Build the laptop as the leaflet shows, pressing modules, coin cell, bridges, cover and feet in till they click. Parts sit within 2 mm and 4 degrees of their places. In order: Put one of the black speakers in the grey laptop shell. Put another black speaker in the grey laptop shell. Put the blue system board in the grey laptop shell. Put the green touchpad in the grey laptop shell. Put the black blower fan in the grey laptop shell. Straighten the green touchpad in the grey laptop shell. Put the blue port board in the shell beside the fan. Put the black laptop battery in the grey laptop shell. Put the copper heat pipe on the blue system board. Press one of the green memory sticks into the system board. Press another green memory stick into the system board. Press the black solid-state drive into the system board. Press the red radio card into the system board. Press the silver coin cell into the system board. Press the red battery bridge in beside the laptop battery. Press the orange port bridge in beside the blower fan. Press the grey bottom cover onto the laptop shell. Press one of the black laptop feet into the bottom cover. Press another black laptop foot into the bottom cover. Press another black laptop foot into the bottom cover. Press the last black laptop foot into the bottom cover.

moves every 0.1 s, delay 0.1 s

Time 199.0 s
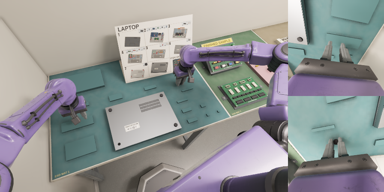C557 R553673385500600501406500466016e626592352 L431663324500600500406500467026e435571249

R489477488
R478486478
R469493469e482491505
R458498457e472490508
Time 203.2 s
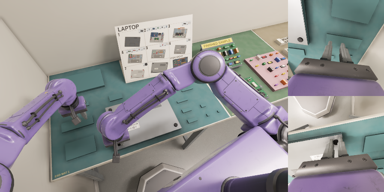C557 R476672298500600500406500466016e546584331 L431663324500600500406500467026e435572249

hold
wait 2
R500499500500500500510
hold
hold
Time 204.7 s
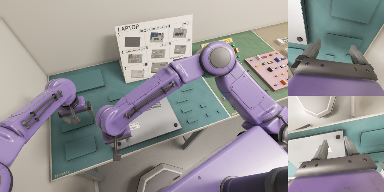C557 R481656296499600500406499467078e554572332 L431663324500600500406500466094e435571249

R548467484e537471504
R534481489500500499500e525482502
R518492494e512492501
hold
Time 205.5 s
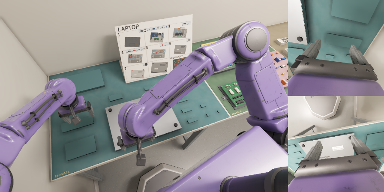C557 R496646292500600500406500467094e564565334 L431663324500600500406500466094e435571249

hold
hold
hold
hold
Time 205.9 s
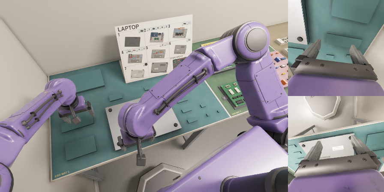C557 R496646292500600500406500467094e564565334 L431663324500600500406500466094e435571249

hold
hold
hold
hold
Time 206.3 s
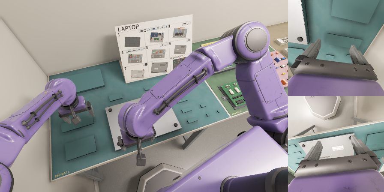C557 R496646292500600500406500467094e564565334 L431663324500600500406500466094e435571249

done
